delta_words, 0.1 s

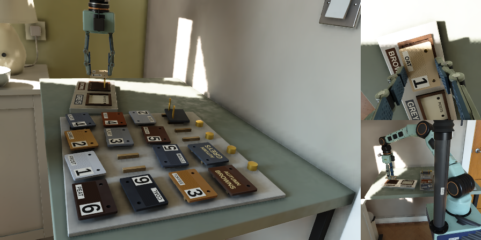R -248 239 995, 1 100 1, 97 -1 23, 55. Base. Camera 319, 4 37 93, 99 -11 0

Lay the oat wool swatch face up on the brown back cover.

R right 1 down 6 away 1 close 6
